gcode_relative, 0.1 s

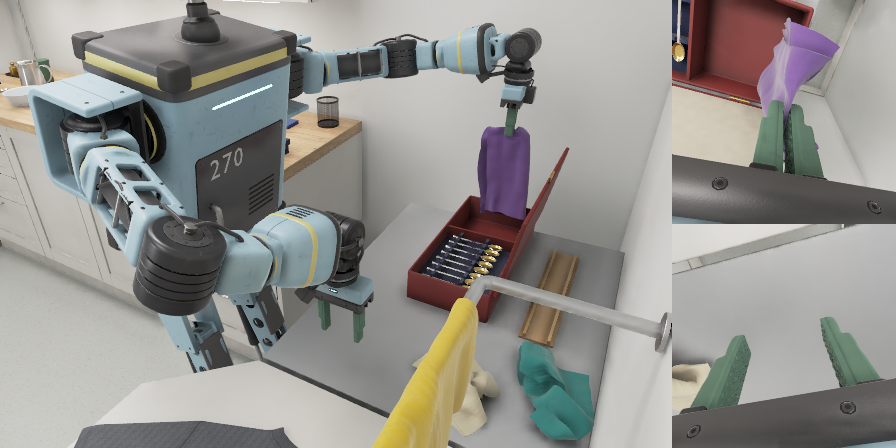R 366 -92 93, 1 0 -100, -100 0 -1, 60. L 479 565 292, -1 0 -100, -6 100 0, 4. Base. Camera 747 -718 750, -45 73 -50, 86 51 -2

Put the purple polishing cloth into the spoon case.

T2 G91 G1 X-1.4 Y4.3 Z-2.9 A0.0 B0.0 C1.1 S0.0
